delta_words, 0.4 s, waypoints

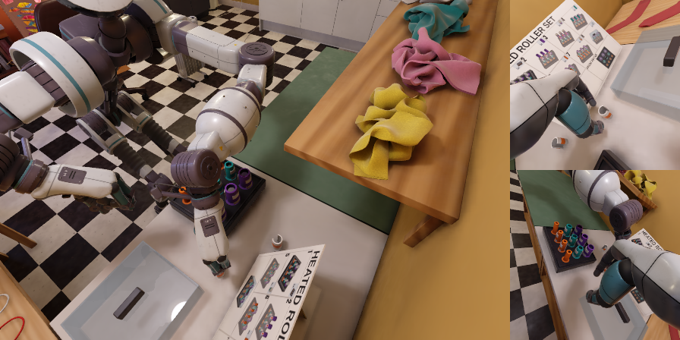R -356 510 302, 0 100 0, 99 0 13, 23, tips 22 28 153, 23 88 155, 9 54 92. L -122 635 223, 0 100 2, -35 -2 94, 24, tips 21 -27 153, 23 -88 154, 9 -54 93. Base. Camera 722, -3 78 62, 100 3 0

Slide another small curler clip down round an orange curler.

R left 31 up 23 near 36 tipnear 1 cw 29 close 1t500499500i500501499m500500500 L left 5 down 12 near 16 tipnear 1 close 1t500500500i500500500m500500500 B500500500
